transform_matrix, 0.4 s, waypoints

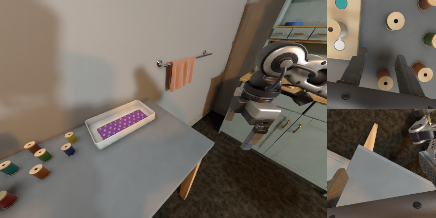R 330 -275 162, 0 0 -100, -97 23 0, 108. L 320 485 102, 23 16 -96, 53 -85 -1, 43. Base. Camera 126 -12 422, 79 -11 -60, -14 -99 0
right matrix: -0.225 -0.974 -0.003 0.330 -0.974 0.225 -0.001 -0.275 0.002 0.003 -1.000 0.162; gripper: 0.108
left matrix: 0.814 0.534 0.231 0.320 0.510 -0.846 0.157 0.485 0.279 -0.010 -0.960 0.102; gripper: 0.043
base: 0.000 0.000 0.000

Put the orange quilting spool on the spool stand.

right matrix: -0.225 -0.974 -0.004 0.330 -0.974 0.225 -0.001 -0.275 0.001 0.003 -1.000 0.162
left matrix: 0.927 0.259 0.270 0.354 0.247 -0.966 0.079 0.399 0.282 -0.007 -0.959 0.084
